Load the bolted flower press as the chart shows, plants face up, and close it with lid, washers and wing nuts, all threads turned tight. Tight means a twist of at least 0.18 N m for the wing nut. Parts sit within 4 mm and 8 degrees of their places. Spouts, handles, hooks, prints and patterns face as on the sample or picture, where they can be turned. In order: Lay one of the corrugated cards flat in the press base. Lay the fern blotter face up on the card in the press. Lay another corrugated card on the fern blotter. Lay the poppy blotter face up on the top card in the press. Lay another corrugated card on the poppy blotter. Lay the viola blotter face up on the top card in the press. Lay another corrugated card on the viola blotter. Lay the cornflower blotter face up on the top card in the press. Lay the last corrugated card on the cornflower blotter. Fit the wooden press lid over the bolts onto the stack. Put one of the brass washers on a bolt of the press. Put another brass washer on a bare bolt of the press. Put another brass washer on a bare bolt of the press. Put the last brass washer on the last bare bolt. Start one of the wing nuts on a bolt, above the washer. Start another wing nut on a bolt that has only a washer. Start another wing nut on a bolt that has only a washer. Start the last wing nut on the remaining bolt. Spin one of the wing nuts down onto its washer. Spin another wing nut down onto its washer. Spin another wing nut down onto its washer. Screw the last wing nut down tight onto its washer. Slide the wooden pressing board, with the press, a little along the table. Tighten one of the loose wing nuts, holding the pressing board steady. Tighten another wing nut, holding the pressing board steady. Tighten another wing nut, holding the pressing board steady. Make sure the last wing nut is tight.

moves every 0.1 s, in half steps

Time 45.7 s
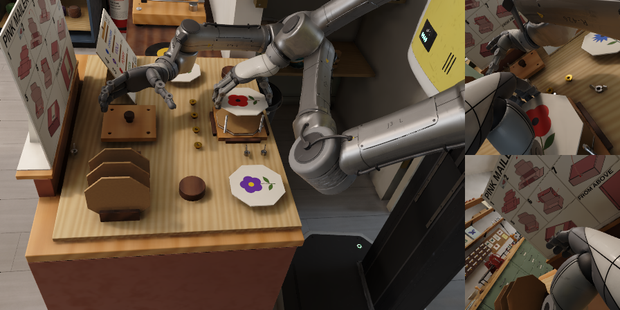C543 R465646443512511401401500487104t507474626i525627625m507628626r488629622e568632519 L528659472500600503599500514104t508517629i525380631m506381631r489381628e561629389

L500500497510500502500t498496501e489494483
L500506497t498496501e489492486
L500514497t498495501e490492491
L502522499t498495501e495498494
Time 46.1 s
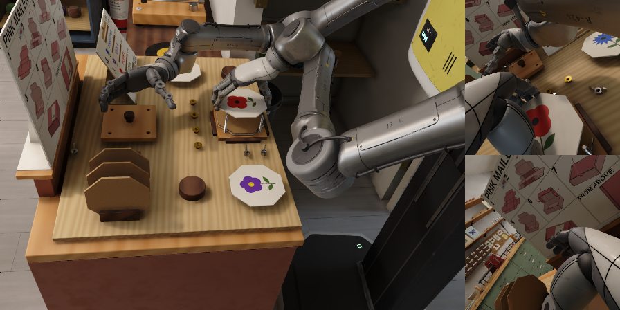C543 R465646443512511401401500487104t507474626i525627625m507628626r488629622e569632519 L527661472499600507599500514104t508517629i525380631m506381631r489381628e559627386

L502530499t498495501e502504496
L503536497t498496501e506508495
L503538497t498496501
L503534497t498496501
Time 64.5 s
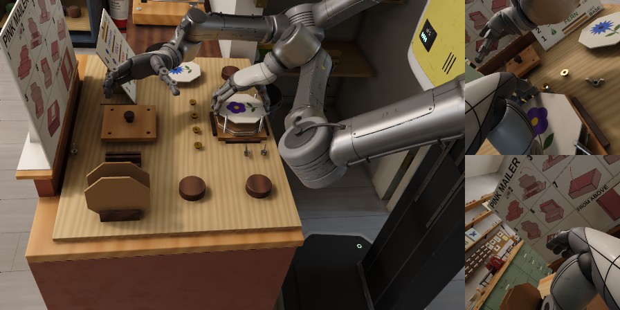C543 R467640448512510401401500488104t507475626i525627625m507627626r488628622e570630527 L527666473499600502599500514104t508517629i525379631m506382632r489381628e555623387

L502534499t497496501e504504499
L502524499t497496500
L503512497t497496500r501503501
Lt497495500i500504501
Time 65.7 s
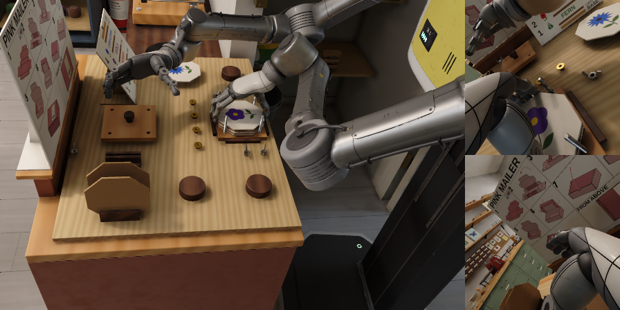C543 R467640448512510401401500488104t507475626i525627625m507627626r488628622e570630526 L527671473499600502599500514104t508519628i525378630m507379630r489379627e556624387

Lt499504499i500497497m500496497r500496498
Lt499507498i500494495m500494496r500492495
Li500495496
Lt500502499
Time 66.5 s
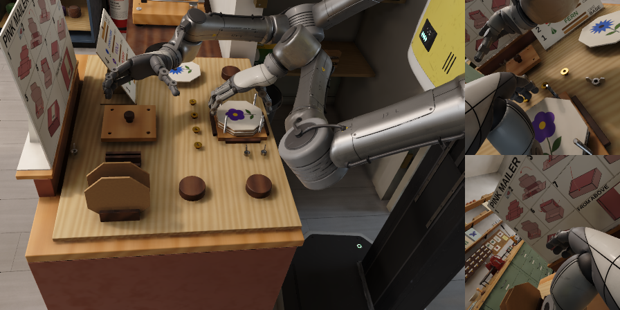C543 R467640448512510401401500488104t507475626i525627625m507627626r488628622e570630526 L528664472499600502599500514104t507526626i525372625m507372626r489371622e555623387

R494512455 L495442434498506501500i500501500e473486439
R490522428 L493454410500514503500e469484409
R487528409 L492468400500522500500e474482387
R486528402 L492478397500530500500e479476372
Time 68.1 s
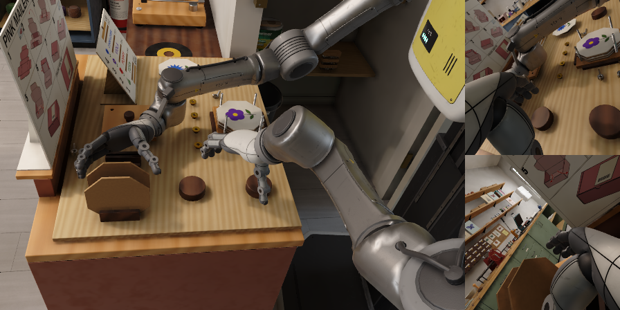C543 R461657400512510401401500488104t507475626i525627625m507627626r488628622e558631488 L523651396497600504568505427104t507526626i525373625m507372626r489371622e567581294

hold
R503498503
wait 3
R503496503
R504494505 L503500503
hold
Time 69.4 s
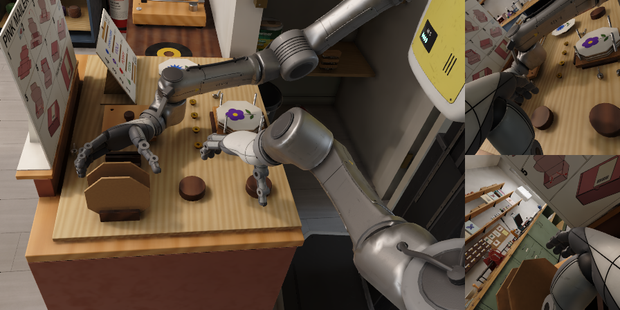C543 R461657401512511401401500488104t507475626i525627625m507627626r488628622e559632487 L523651396497600504568505427104t507526626i525373625m507372626r489371622e567581294

hold
hold
hold
R504504489
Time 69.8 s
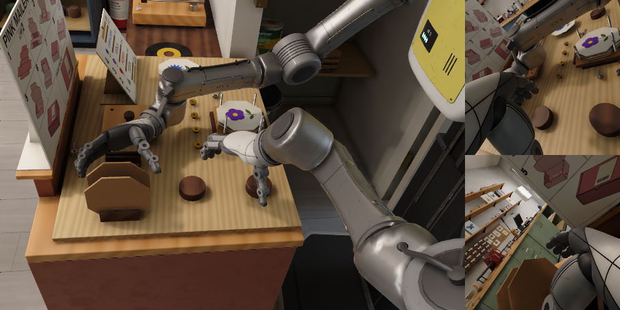C543 R462657400512511401401500488104t507475626i525627625m507627626r488628622e560632485 L523651396497600504568505427104t507526626i525373625m507372626r489371622e567581294

R505510475
R506510469
R506508476
R505504488
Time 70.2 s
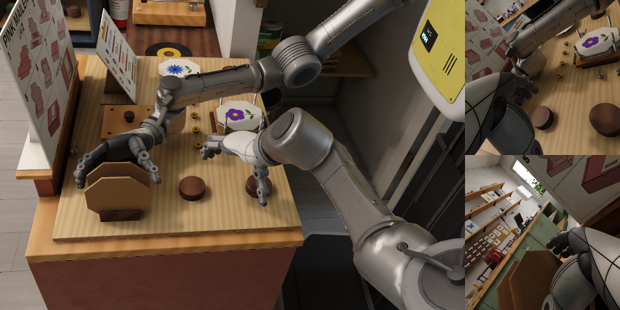C543 R462659395512510401401500488104t507475626i525627625m507627626r488628622e560631480 L523651396497600504568505427104t507526626i525373625m507372626r489371622e567581294

hold
hold
hold
Rt500502500i500498501m500499501r500497502
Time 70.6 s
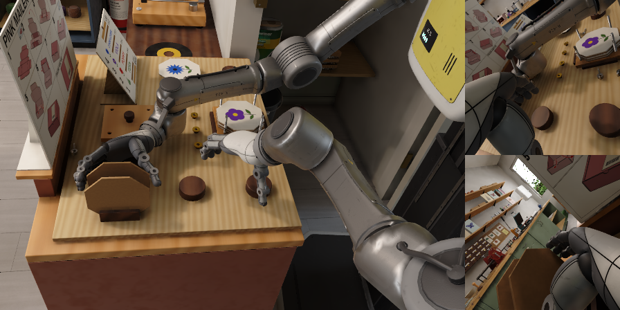C543 R462660394512510401401500488104t507475626i525627625m507627626r488628622e560631480 L523651396497600504568505427104t507526626i525373625m507372626r489371622e567581294

Rt501506502i500495504m500495504r500494504
Ri500492506r500494504
Rt501505502i500495503m500495503r500494503
Ri500494503m500494503r500495503
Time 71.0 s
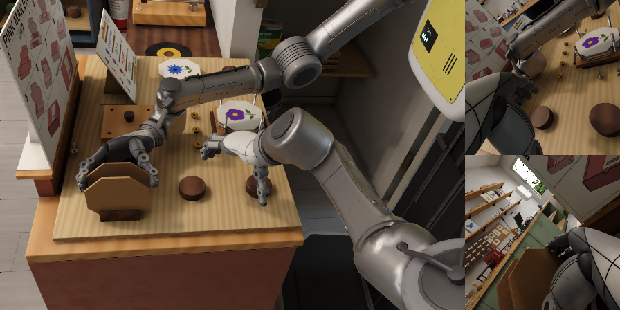C543 R462660394512510401401500488104t508480628i525621630m507622630r488621627e560631480 L523651396497600504568505427104t507526626i525373625m507372626r489371622e567581294

Rt499500500i500497501m500499500r500494504
Rt499504501i500495502m500500499
Rt499506502m500501499
Rt500509502i499495502m500498501
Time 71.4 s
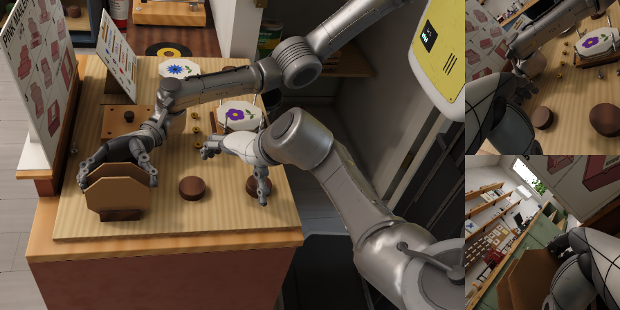C543 R462660394512510401401500488104t508482628i525620631m507620630r488618630e560631480 L523651396497600504568505427104t507526626i525373625m507372626r489371622e567581294

Rt500507502r500497501
R504494502t499506502i499493503r500496501
R503474503t499504501i500492503
R504452505502500499500t499505501
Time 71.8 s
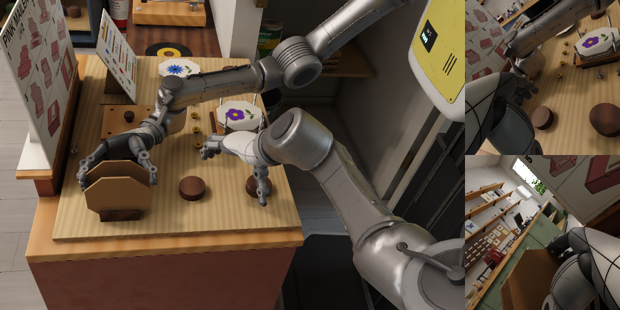C543 R462657394512511401401500488104t508482629i525620631m507619631r488618629e560632481 L523651396497600504568505427104t507526626i525373625m507372626r489371622e567581294

R511432517508500501500t499506501i500493502e501502564
R527428529515500503500t499505501e501496598
R554452549529498504500t499505501m500499500e525510599
R573480566541498505500t499504501e555528576
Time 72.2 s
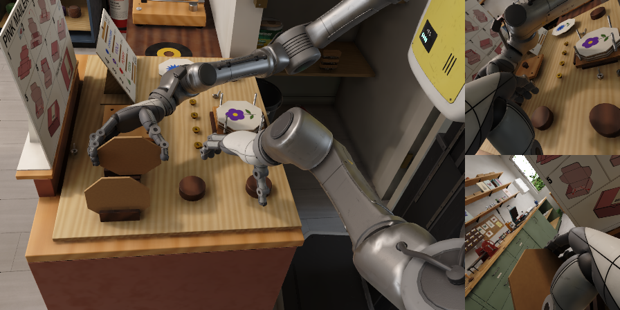C543 R470646403512529405401500487104t508483629i525620631m507619631r488619629e562633499 L523651397497600504568505427104t507526626i525373625m507372626r489371622e567581294

R581494576546500506500t499504501e564530564
R580498577548500504500t498505501
R578502578548500504500t498505501
R576504580549500506500t498505501r501496501
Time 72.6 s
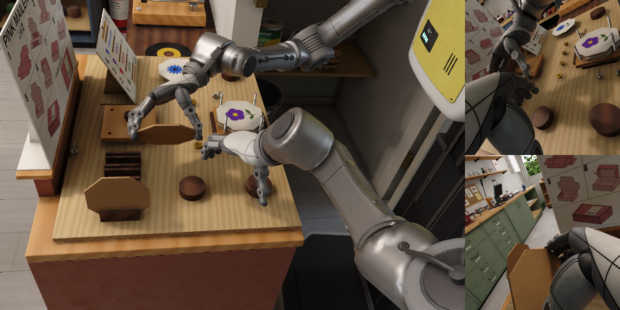C543 R486647420508561421401499489104t508483629i525620631m507619631r488618629e575639513 L523651396497600504568505427104t507526626i525373625m507372626r489371622e567581294

R575504578549498506500t498505501m500499501
R577504577549498503500t498505501
R577504577549498503500t498505501r500497501
R578506575552498503500t498505501
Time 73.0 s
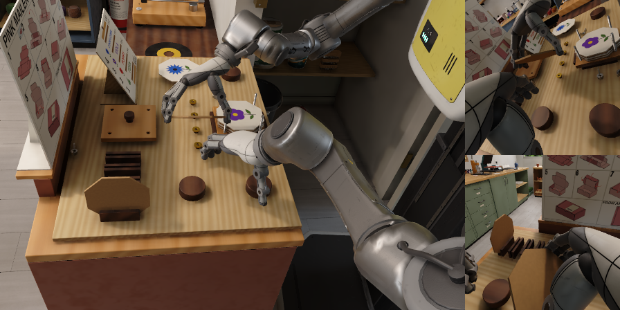C543 R502649438504585448401497488104t508483629i525620631m507619632r489619629e583637527 L523651396497600504568505427104t507526626i525373625m507372626r489371622e567581294

R578506575552498503500t498505501
R578506575551498502500t498505501
R577508577551498502500t498505501r500496501
R575510575552498503500t498505501e513478541
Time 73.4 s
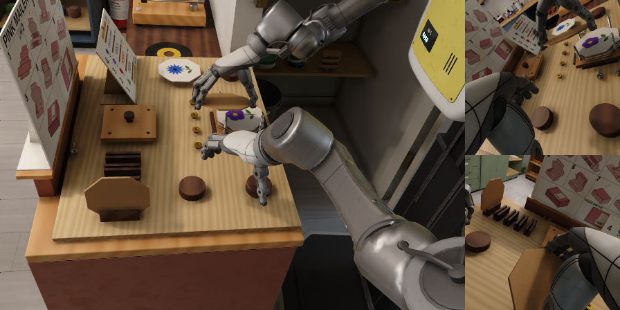C543 R518651456499598482401497487104t508483629i525620631m507619632r489619629e587633537 L523651397497600504568505427104t507526626i525373625m507372626r489371622e567581294

R570520569547498503500t498505501e517482536
R561530558541500502500t498505501r500497501e520490525
R538536536528500500500t498505501
R516534516t498505501
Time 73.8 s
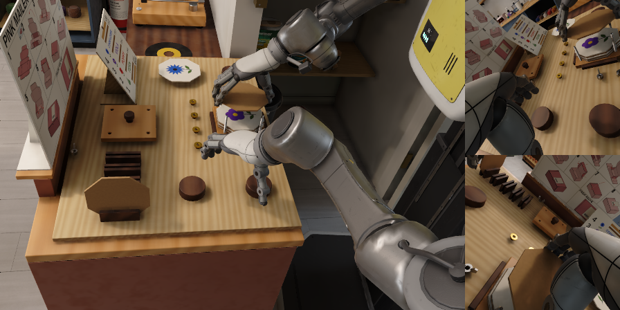C543 R528657467496600506401497487104t508483629i525620631m507618632r489619629e592631544 L523651397497600504568505427104t507526626i525373625m507372626r489371622e567581294

R505524506t498505501
Rt498504501
Rt498504501
Rt498505501
Rt498505501
Rt498505501
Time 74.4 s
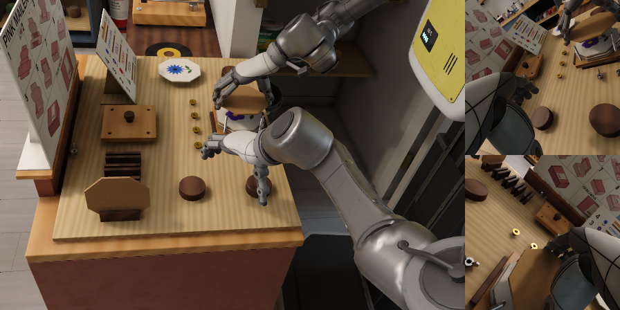C543 R528659467497600507401498486104t508482629i525620631m507618632r489619629e594631544 L523651397497600504568505427104t507526626i525373625m507372626r489371622e567581294

R500500500t498505501
Rt498505501
R500500500t498505501
Rt498505501
Rt498505501
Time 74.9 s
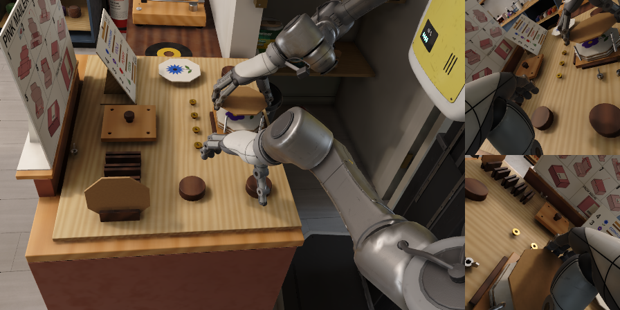C543 R528659467497600507401498486104t508482629i525620631m507618632r489619629e594631543 L523651397497600504568505427104t507526626i525373625m507372626r489371622e567581294

Rt498505501
R503502500501500502500t498505501
R503506497501500504500t497504501
R503512497t497504501
R503518500500500503500t497505501
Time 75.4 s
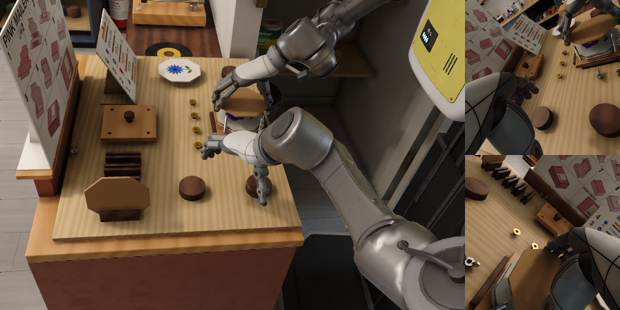C543 R528660467495600508401497486104t508482629i525620631m507618632r489619629e595632543 L523651397497600504568505427104t507526626i525373625m507372626r489371622e567581294

R501528502t498505501
R501536502t497505501
R501536502t497505501
R503530500t497505501
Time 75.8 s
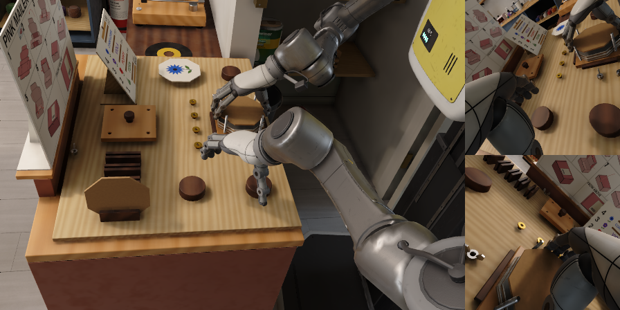C543 R528668467495600508401496486104t508482629i525620631m507618632r489619629e598634543 L523651397497600504568505427104t507526626i525373625m507372626r489371622e567581294

R503520500t497505501
R503508500t497505501
Rt497505501
Rt497505501
Rt497505501
Rt499502500i500497501r500498500
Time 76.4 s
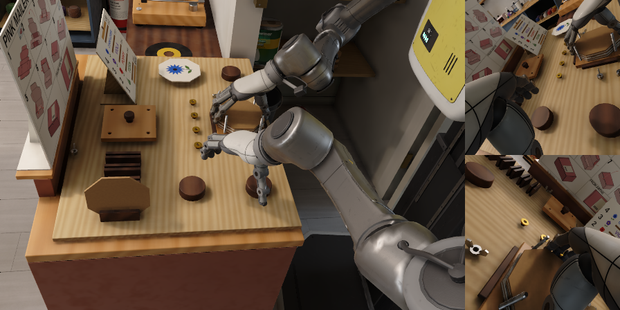C543 R528671467495600508401496486104t508482629i525620631m507619632r489619629e599634543 L523651397497600504568505427104t507526626i525373625m507372626r489371622e567581294

Rt500501500i500500501m500500501r500500501
Rt500499500i500501500m500501500r500501500
Rt500499499i500500499m500501499r500501499
Rt500499499i500500499m500501498r500501499
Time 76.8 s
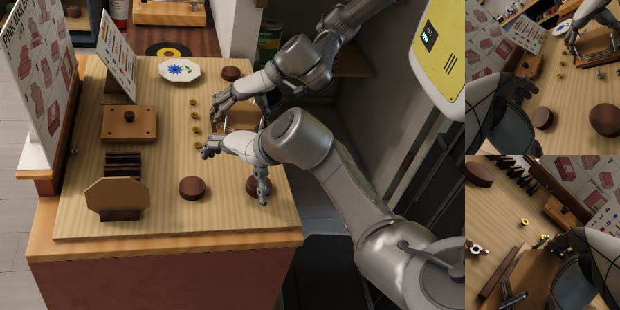C543 R528671467495600508401496486104t508480628i526621630m507620632r489620629e600634543 L523651397497600504568505427104t507526626i525373625m507372626r489371622e567581294

Rt500499499i500501498m500502498r500502499
Rt499495498i500505496m500505496r500505497
Rt499494498i500506495m500507495r500507495
Ri499505497m500505497r500506494
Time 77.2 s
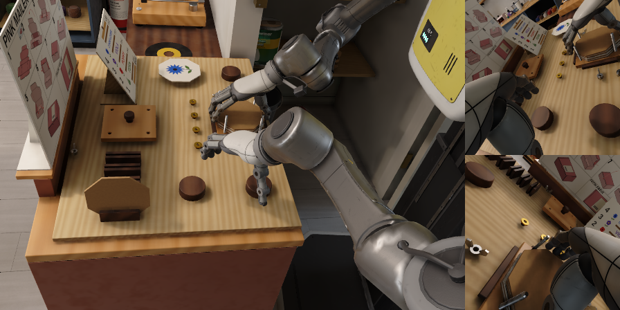C543 R528671467495600508401496486104t507476626i526626625m507626626r489626625e600634543 L523651397497600504568505427104t507526626i525373625m507372626r489371622e567581294

Rr500504496
R501486502t500499500
R501460502e480490507
R500452526e485474526
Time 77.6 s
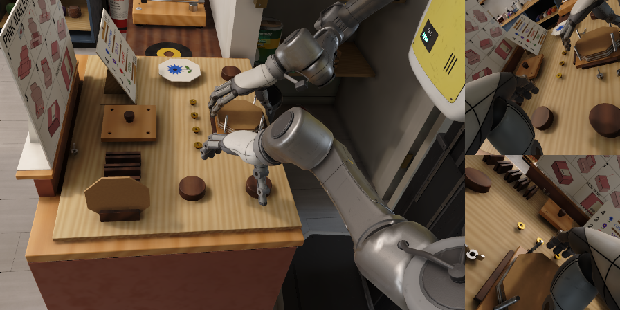C543 R528665468494600507401495486104t507475626i525628625m507627626r489629622e598633543 L523651397497600504568505427104t507526626i525373625m507372626r489371622e567581294

R497464568499500498500
R480478595
R460488599496500498500
R440494594496500498500
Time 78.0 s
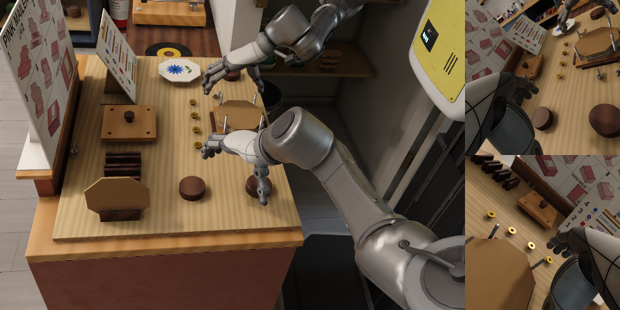C543 R521662487496600505401497486104t507475626i525628625m507627626r489629622e601622557 L523651397497600504568505427104t507526626i525373625m507372626r489371622e567581294

R428496586496500498500e485440544
R423494580496502498500
R420494576
R419494575497500500500
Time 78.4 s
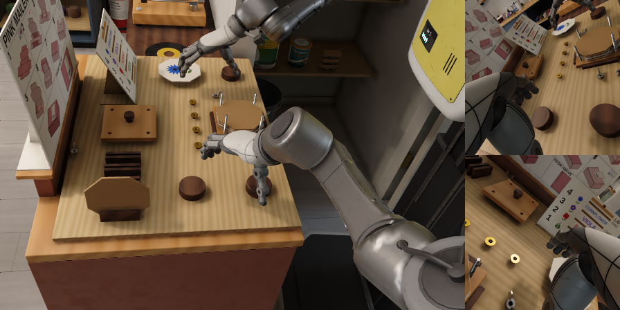C543 R503661504499600503401499487104t507475626i525628625m507627626r489629622e596610564 L523651397497600503568505427104t507526626i525373625m507372626r489371622e567581294

R419494575497500500500
R419496572497500500500
R426504567497500500500
R443512550
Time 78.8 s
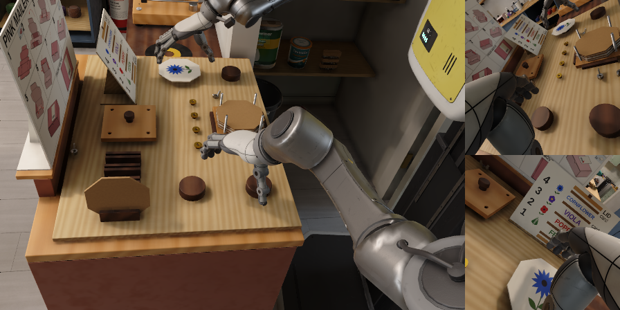C543 R486662518500600500401500486104t507475626i525628625m507628626r489629622e589603566 L523651397497600503568504427104t507526626i525373625m507372626r489371622e567581294

R469524528500502500500
R491524510
hold
R503502497
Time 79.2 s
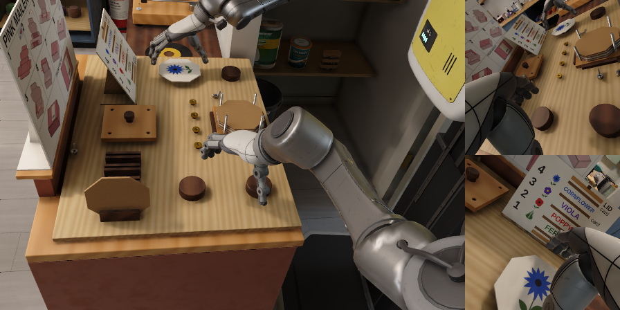C543 R483665521500600500401500487104t507475626i525628625m507627626r489629622e587604564 L523651397497600503568505427104t507526626i525373625m507372626r489371622e567581294

hold
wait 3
R503498497
hold
hold
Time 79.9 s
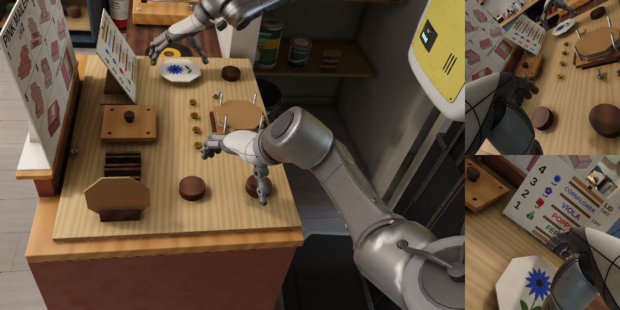C543 R483666521500600500401500487104t507475626i525628625m507627626r489629622e587605564 L523651397497600503568504427104t507526626i525373625m507372626r489371622e567581294

hold
R503510497
R503522497
R502528499
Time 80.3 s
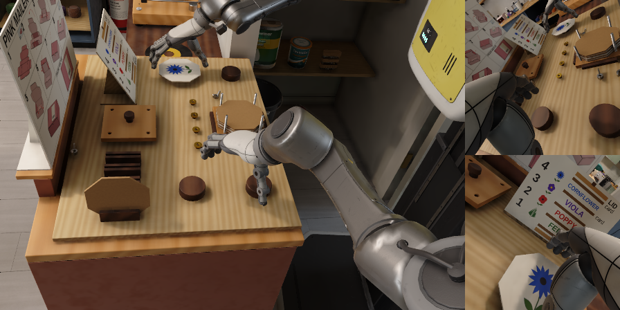C543 R483669520500600500401500487104t507475626i525628625m507627626r489629622e587606563 L523651397497600503568504427104t507526626i525373625m507372626r489371622e567581294

R502528499498498501500
R502522499
R504516499
R503508500
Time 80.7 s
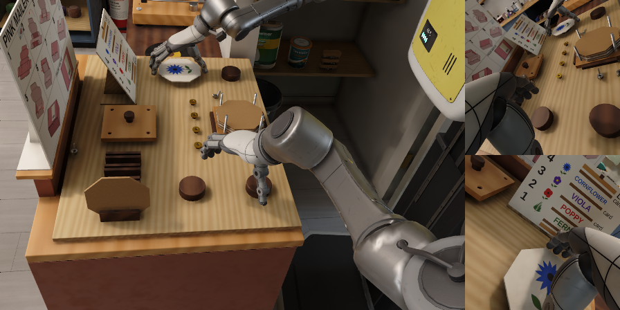C543 R483674520500600499401500486104t507475626i525628625m507627626r489629622e587609562 L523651397497600503568504427104t507526626i525373625m507372626r489371622e567581294

hold
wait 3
Rt500501500i500499501m500498501r500498501
Rt501505501i500495504m500495504r500495504
Rt501508503i500492506r500491506
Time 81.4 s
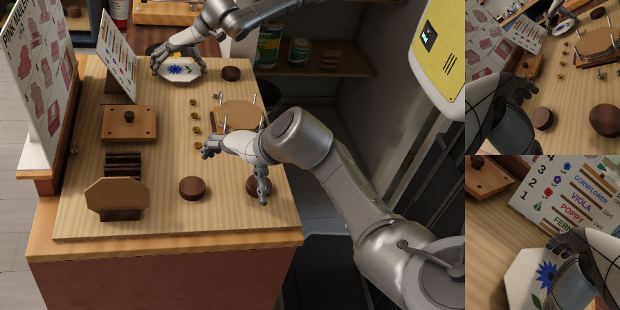C543 R483674520500600500401500486104t507478627i525625628m507624629r489625624e587609561 L523651397497600503568504427104t507526626i525373625m507372626r489371622e567581294

Rt501505502i500494504m500495504r500495503
Rt500503501i500494503m500494503r500495503
Rt500498499i500497501m500499500r500496503
Rt499503501i500495502m500500499r500495503
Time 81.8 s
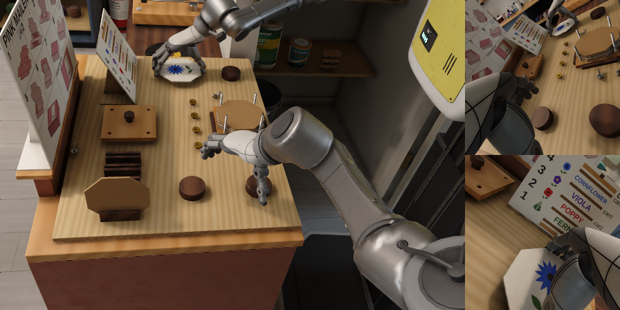C543 R483674520500600500401500486104t508479627i525620631m507620631r489618629e587609561 L523651397497600503568504427104t507526626i525373625m507372626r489371622e567581294

Rt499505502m500500499
Rt500507502m500498500r500498500
Rt500508502i500495502m500497501
R502496499t500506501
R502478499t499505501r500498501
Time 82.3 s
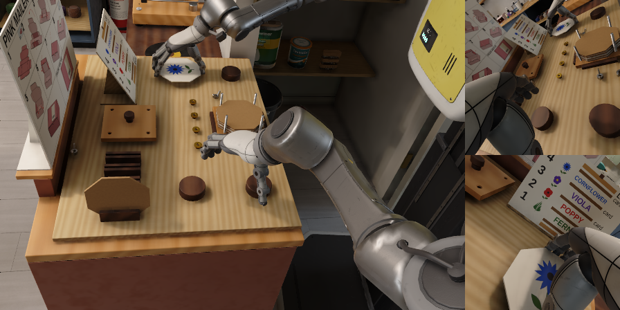C543 R483674520500600500401500486104t508483629i525620631m507618631r489619628e587609562 L523651397497600503568504427104t507526626i525373625m507372626r489371622e567581294

R505456496t499504501i500493503m500499501e492474512
R517440480t499504501r500497501
R535434461t499504501r500496501
R550444441t499504501
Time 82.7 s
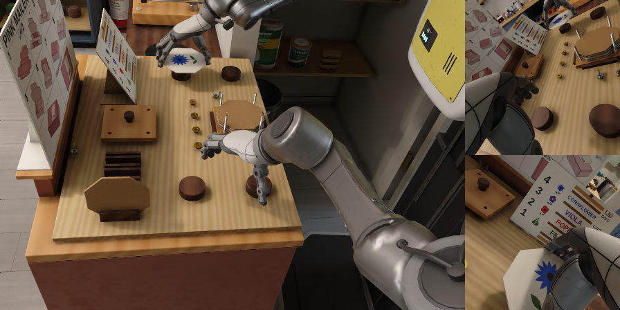C543 R488661515499600500401499486104t508483629i525620631m507618632r489618629e588604565 L523651397497600503568504427104t507526626i525373625m507372626r489371622e567581294

R559460430t499504501i499493502r500497501
R561470423499500498500t499505501i499494502
R564474421t499505501
R565480422t499505501
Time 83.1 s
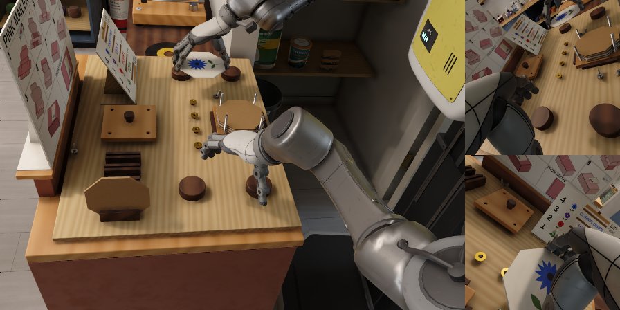C543 R501655499499600499401499487104t508483629i525620631m507618632r489619629e591607565 L523651397497600503568504427104t507526626i525373625m507372626r489371622e567581294

R564482421t499504501
R566486419497500500500t499504501e495530478
R566490419t499504501
R567496421497498497500t499505501
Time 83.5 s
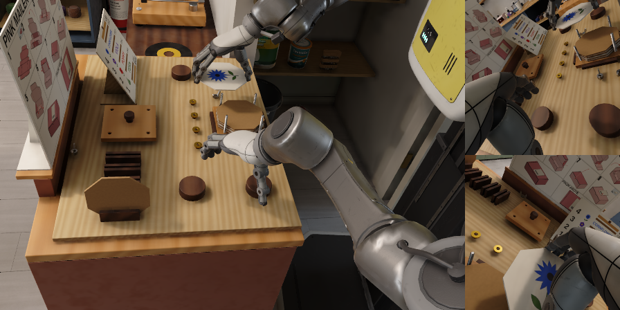C543 R516652482499600498401499487104t508483629i525620631m507618632r489619629e592614560 L523651397497600503568504427104t507526626i525373625m507372626r489371622e567581294

R565500422t499505501
R558512429t499505501r500496501
R548522442t499504501
R530530464t499504501
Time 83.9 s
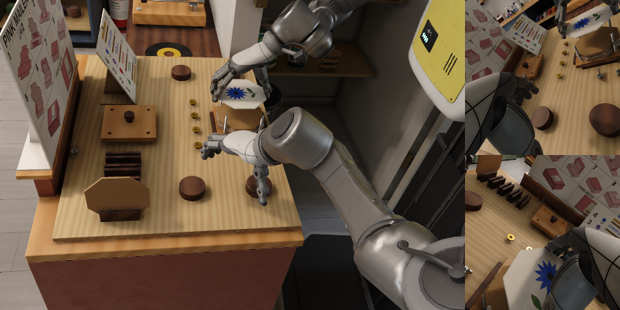C543 R527655469500600498401500486104t508483629i525620631m507618632r489618629e592624551 L523651396497600504568505427104t507526626i525373625m507372626r489371622e567581294

R513530487t499504501
R504518499t499505501
Rt499505501
Rt499505501
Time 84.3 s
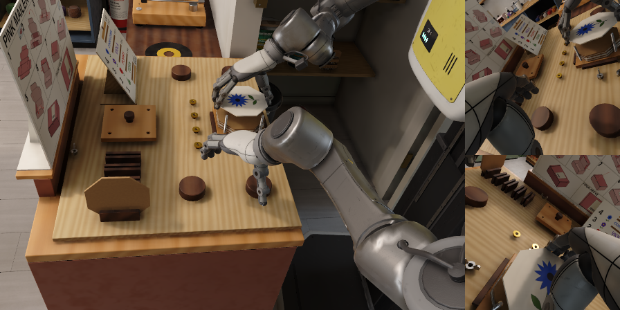C543 R528659468500600498401500486104t508483629i525620631m507618632r489618629e594627549 L523651397497600503568505427104t507526626i525373625m507372626r489371622e567581294

R502498499498500501500t498504501
Rt498504501
Rt498505501
Rt498505501
Rt498505501
R503500503t498505501
Rt498505501
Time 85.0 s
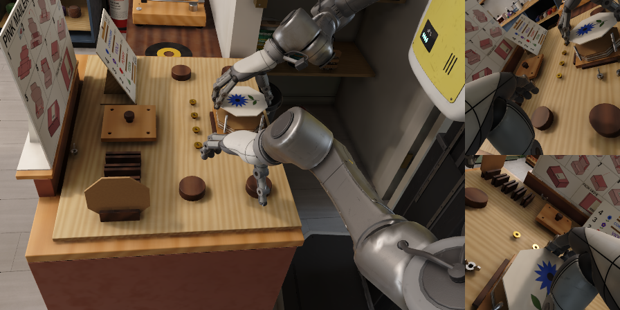C543 R528659468500600497401500486104t508483629i525620631m507618632r489618629e595627550 L523651397497600504568505427104t507526626i525373625m507372626r489371622e567581294

Rt498505501
Rt498505501i500495502
Rt498505501
Rt498505501
R501500502t498504501
R501506502t498504501
R503512500t498505501
